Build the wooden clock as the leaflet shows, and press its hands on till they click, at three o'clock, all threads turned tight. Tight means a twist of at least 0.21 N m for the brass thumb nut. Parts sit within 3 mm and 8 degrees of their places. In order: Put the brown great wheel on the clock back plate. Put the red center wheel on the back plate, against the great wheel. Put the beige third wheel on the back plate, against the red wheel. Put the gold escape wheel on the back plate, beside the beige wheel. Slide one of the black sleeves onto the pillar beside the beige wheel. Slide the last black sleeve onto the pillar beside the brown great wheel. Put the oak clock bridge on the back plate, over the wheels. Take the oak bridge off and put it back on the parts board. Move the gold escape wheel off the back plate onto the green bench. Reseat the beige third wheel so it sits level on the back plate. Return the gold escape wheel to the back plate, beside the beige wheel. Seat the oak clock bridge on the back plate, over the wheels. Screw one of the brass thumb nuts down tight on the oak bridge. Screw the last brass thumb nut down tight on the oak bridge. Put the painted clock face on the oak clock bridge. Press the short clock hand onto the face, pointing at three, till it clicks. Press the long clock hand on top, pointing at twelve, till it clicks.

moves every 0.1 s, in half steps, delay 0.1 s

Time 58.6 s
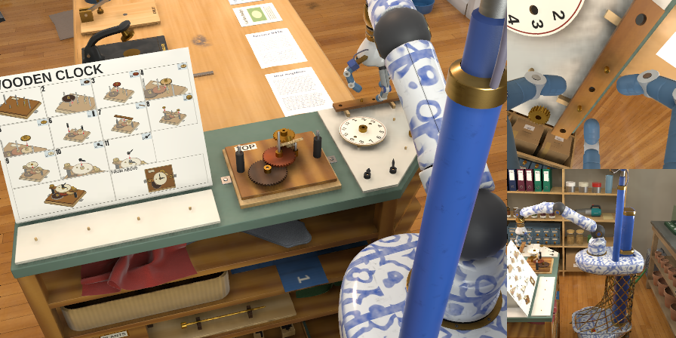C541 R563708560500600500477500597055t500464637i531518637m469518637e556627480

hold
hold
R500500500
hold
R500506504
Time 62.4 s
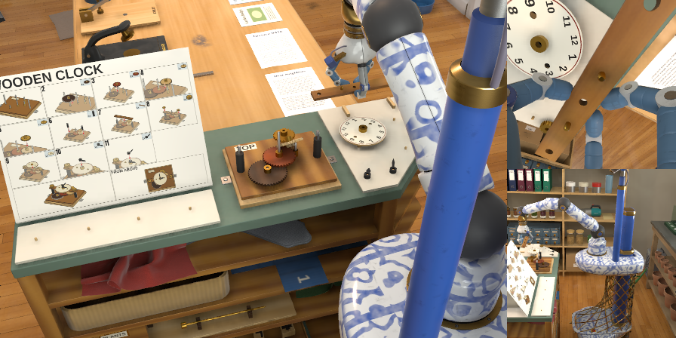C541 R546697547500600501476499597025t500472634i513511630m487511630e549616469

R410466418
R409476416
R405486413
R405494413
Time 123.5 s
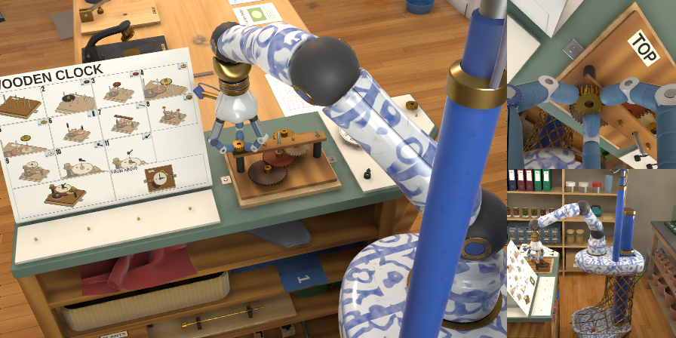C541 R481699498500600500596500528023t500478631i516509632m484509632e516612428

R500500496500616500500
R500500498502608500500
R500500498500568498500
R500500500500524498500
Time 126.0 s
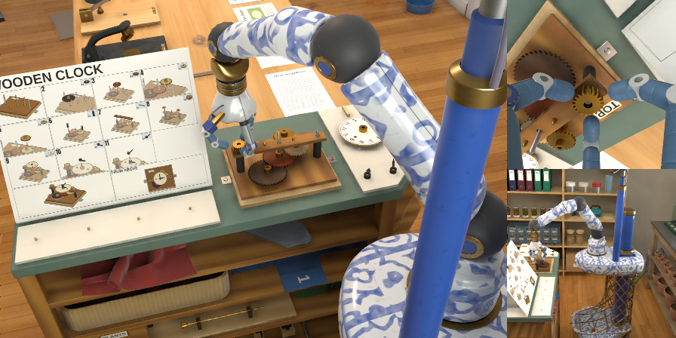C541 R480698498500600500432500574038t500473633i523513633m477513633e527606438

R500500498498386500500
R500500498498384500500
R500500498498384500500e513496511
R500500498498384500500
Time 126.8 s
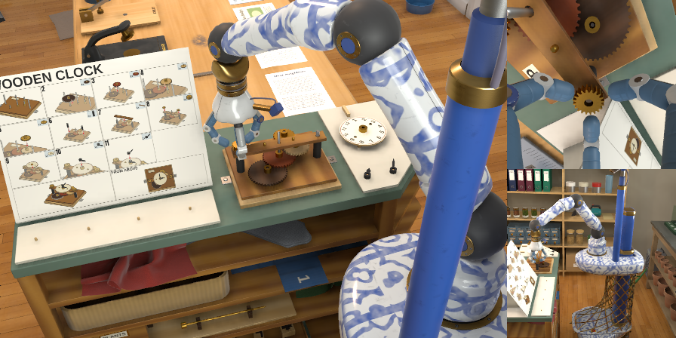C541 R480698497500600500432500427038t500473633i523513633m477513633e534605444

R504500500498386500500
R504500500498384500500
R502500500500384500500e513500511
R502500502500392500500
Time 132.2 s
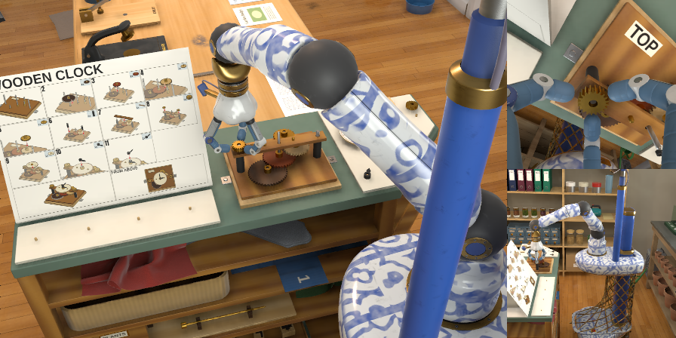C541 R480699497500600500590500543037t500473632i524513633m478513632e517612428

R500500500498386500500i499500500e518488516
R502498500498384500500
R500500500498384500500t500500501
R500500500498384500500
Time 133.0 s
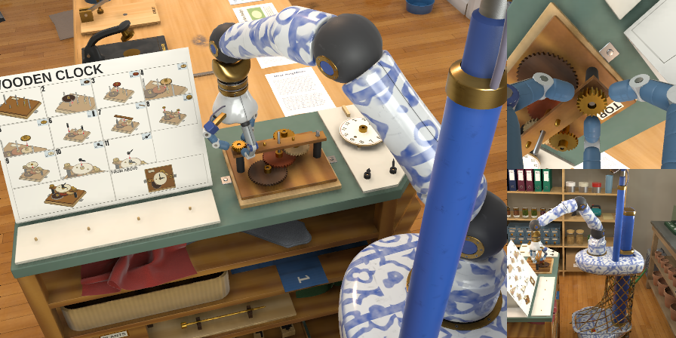C541 R480699497500600500433500574038t500473633i523514633m477514632e527606437

R502500500498384500500
R502500502498384500500
R500500500498384500500
R500498500500386500500
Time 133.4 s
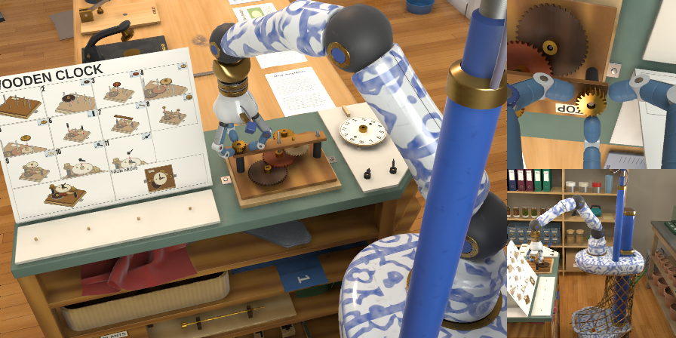C541 R480699497500600500400500495038t500473633i523514633m477514632e531605442

R500498500500386500500e513496513
R500500500498386500500
R500500500498384500500
R502500500498384500500
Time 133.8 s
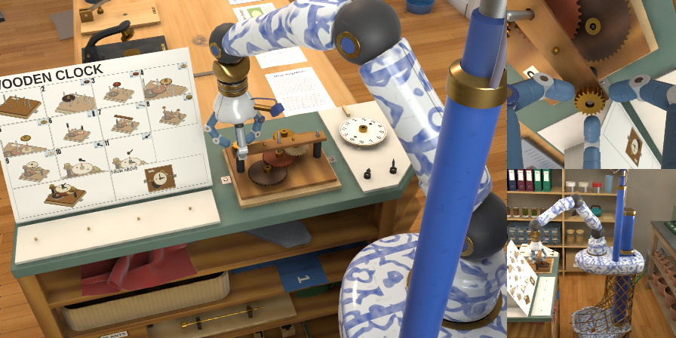C541 R480699497500600500440500420038t500473633i523514633m477514632e535604445

R500500500500384500500
R500500500500384500500
R500500500498384498500e513502513
R500500500498392498500
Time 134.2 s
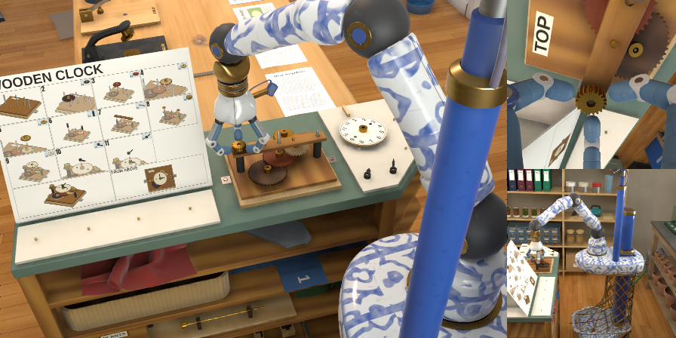C541 R481699497501600500524500403038t500473633i523514633m477514632e538605449

R500500500500434500500
R502498500500478502500
R500498500
hold
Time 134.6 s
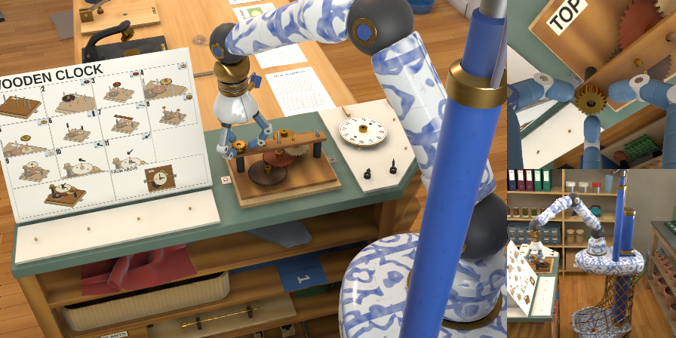C541 R480699497500600500552500415038t500473633i523514633m477514632e540605450

Rt500503500i498498500m502498500
Rt500505500i496497500m504497500
Ri496497500
Rt500504500i496498500m504498500
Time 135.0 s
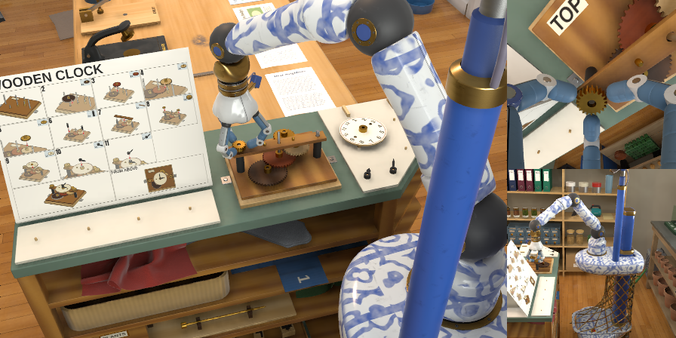C541 R480699497500600500551500414030t500477633i520511633m480512632e540605451

Rt500503500i495498500m504498500
Rt500503500i498499500m504498500
Rt500498499i500500499m501499500
Rt500502498i496497497m503498498
Rt500504497i492495495m506496496
Ri493496496
R500500500500508500500i492496496m506496496
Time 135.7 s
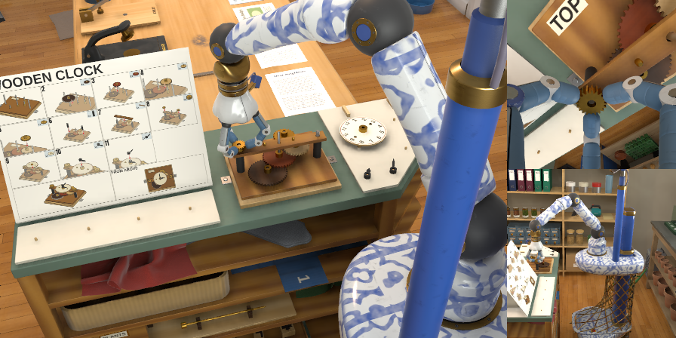C541 R481699497500600500551500414025t500479632i518510632m483510632e540605451

R500500500500550500500t500504498m507496496
R500500500502594500500
R498500500502614500500
R500500500500618500500t500505497i491496495m508495495
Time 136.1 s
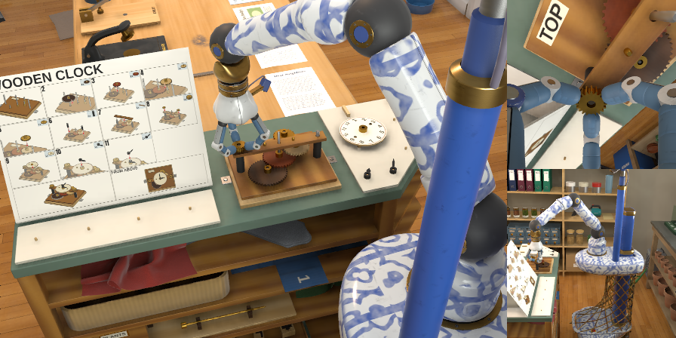C541 R481699497500600500517500401024t500479632i518510632m483510632e538605449

R500500500500618500500t500506497i490495494m509495495e478502478
R500500500502616500500t500507496i489495493m509495494
R500500500502616500500
R500500500500618500500
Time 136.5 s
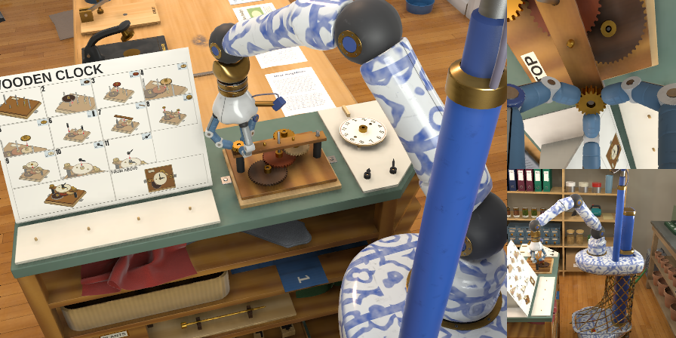C541 R480699498500600500434500425024t500479632i517509632m484509632e534605445

R500500498500618500500
R500500498502618500500
R500500498502618500500
R500500498502618500500e478504478
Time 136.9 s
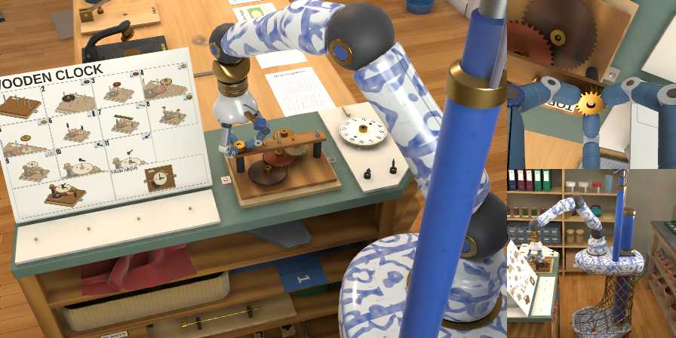C541 R480699498500600500401500516024t500480632i517510632m483509632e530605440

R500500498502618500500
R500500498502618500500
R500500498500618500500
R500500498500618500500
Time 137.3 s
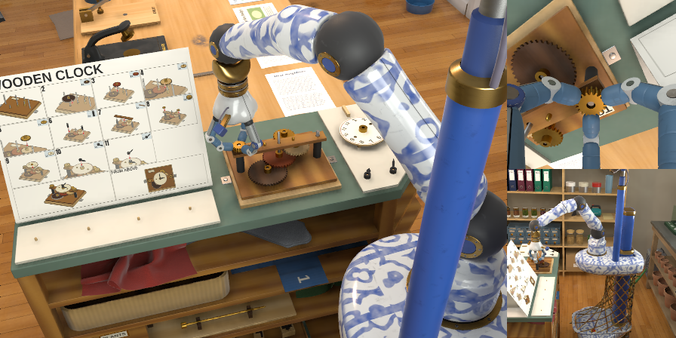C541 R480699498500600500451500587024t500480632i517510631m483510632e525607436

R500500498502618500500e476510477
R500500498502618500500
R500500498502616500500
R500500498502616500500
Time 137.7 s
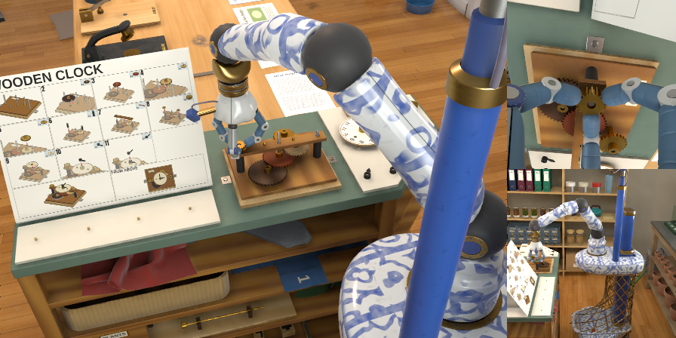C541 R480699498500600500538500593024t500480631i517510632m483510632e521609432

R500500498500618500500
R500500498500618500500e472520479
R500500498502618498500
R498500498502618498500
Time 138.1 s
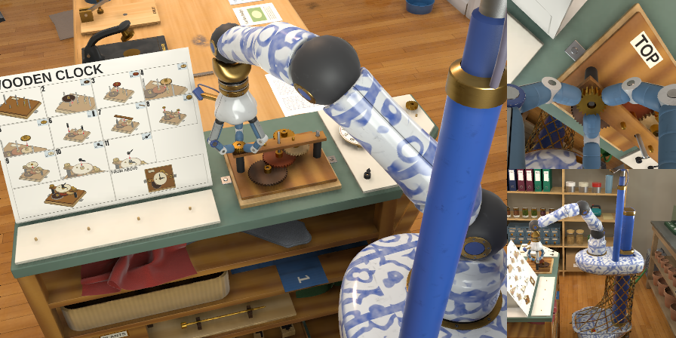C541 R480699498500600500596500529024t500480631i517510632m483510632e515613428

R500500498500618500500
R500500498502610500500
R500500498500568498500
hold
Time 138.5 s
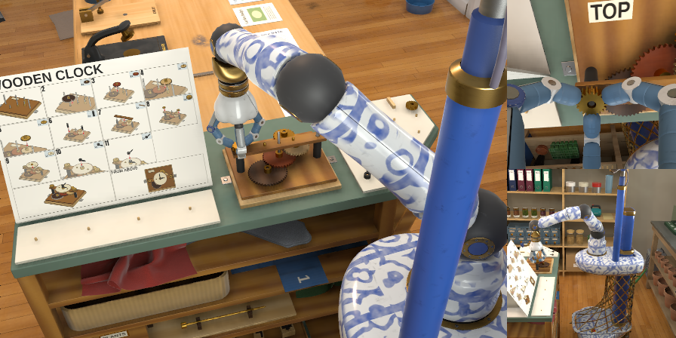C541 R480699498500600500589500454024t500480631i517510632m484510632e512616425

R500500498500502500500
hold
R500500498500500500500
hold
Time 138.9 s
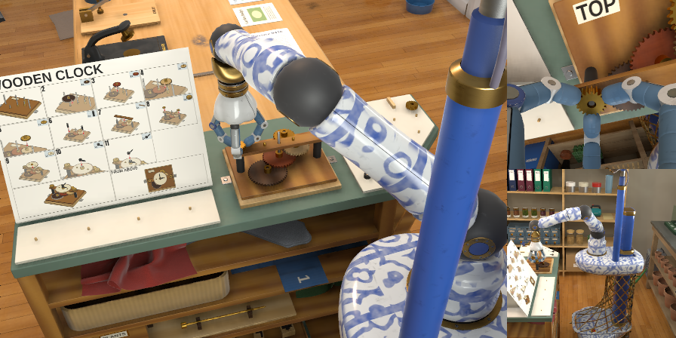C541 R480699498500600500584500445024t500480631i518510632m484510631e511616425

Rt500504498i492496496m507496496
R500498498t500502499i497499499m503499499
R500496498500496500500t500499500i501500500m499500500
R500498498500488500500t500499500i501501500m499501500
R500498500500472500500t500498499i501501499m498501499
R500500500500436500500t500498499i501501499m498501499e509492507
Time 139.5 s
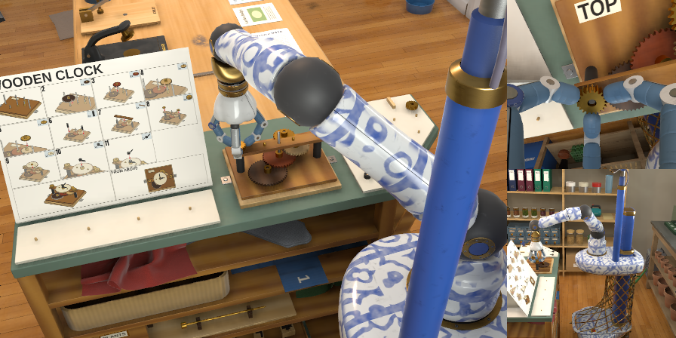C541 R480699497500600500587500451027t500478632i520511633m483510632e512616425

R500500500498402500500t500495500i503502499m495503500
R500500500498388500500t500496501i504502500m495502501
R502498502500384500500m496502501
R502498500500384500500i501501501
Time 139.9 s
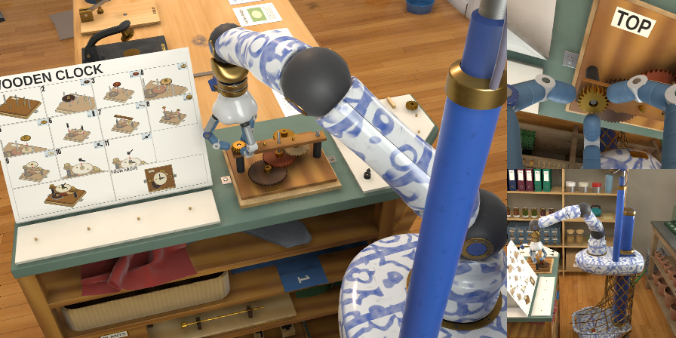C541 R480699497500600500598500522036t500474632i523513632m478513632e517612428

R500500500498386500500e518486516
R500500500498384500500
R500500500498384500500
R500498500498384500500
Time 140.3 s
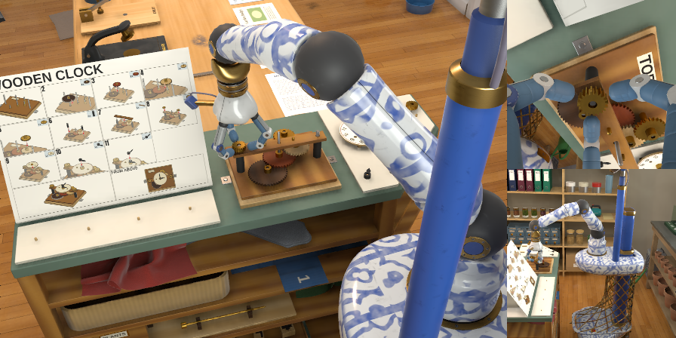C541 R480699497501600500545500589038t500473632i523514633m477513632e521609432

R500498500498386500500
R500498500498386500500e518492516
R500500500498384500500
R500500502498384500500
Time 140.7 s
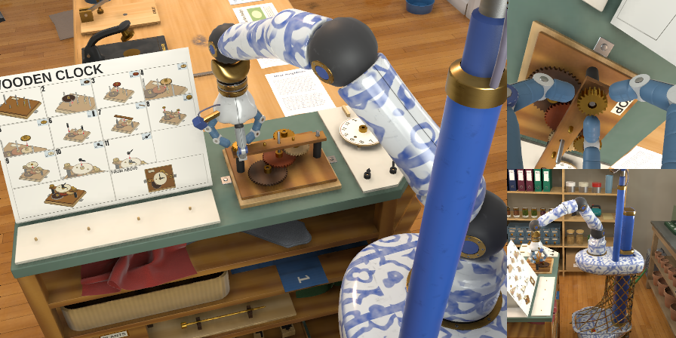C541 R480699497501600500460500592038t500473632i523514633m477513632e526607436

R502500502498384500500
R500500500498384500500
R500498500498386500500e515496514
R500498500498386500500
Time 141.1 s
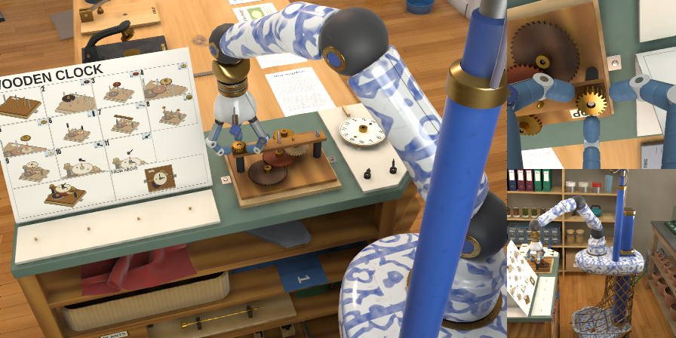C541 R480699498501600500404501527038t500473632i523514633m477513632e530605440

R500500500498384500500
R500500500498384500500
R500500500498386500500
R500500500498384500500
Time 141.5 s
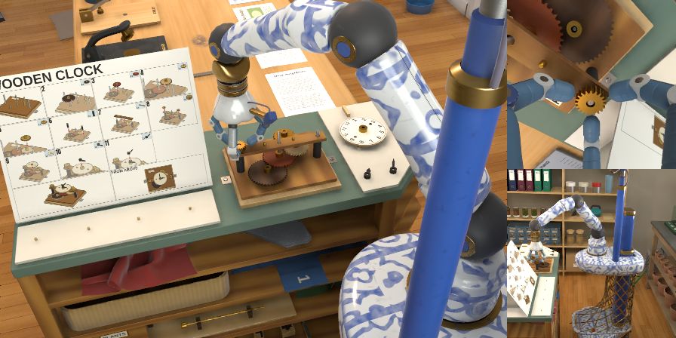C541 R480699497500600500412500453038t500473632i523514633m477513632e533605443

R502500500500384500500
R502500500500386500500e513498511
R500498500498384500500
R498500500498384500500
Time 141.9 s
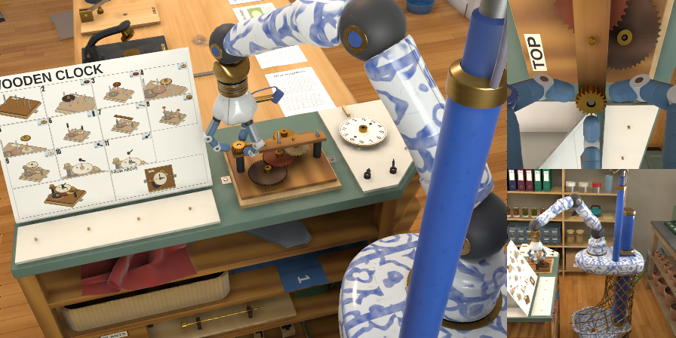C541 R480699497500600500491500400038t500473632i523514633m477513632e537605448

R500500500498394500500
R502500500500434500500
R500500500500476500500
hold
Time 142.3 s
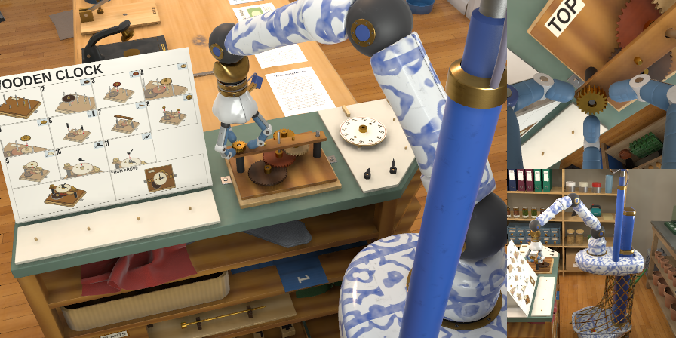C541 R480699498500600500550500414038t500473632i523514633m477513632e540605451

hold
R502500500t500503501i498498500m502499501
R502502500t500506501i496497500m504498501
Rt500505500i496497500
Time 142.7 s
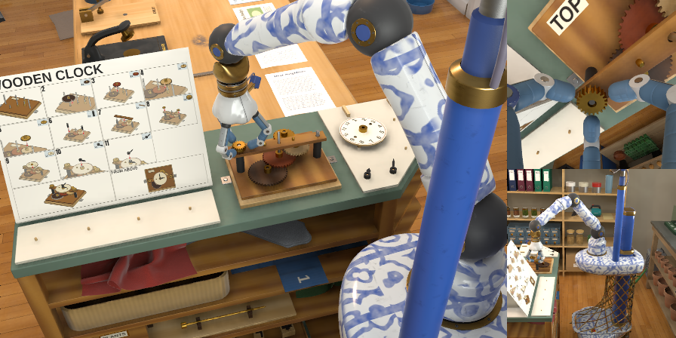C541 R480699497500600500552500415036t500475633i522513633m478513633e540605451

Rt500504500i495497500m504497500
Rt500503500i495497500m505497500
R500498500500508500500t500498500i499500500
R500500500500546500500t500499499i499499499m501499499
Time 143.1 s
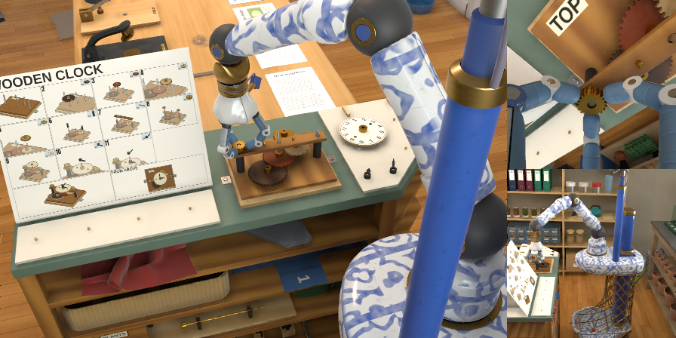C541 R480699498500600500550500413026t500479633i519510634m482510634e539605451

R500500500502584500500t500504497i493496495m506496495
R500500500502602500500t500509495i487493491m511493491
R500500500502606500500t500512493i483491488m516490488e482498478
R500498500502606500500
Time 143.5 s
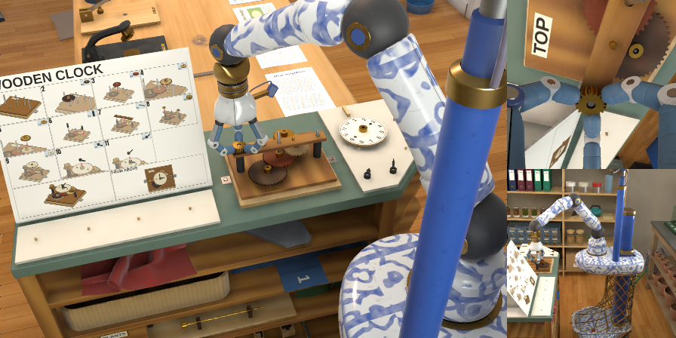C541 R481700498500600500481500402024t500480632i517509632m483510632e536605447

R500498500500606500500
R500498500500606500500
R500498500502604500500
R500498500502604500500
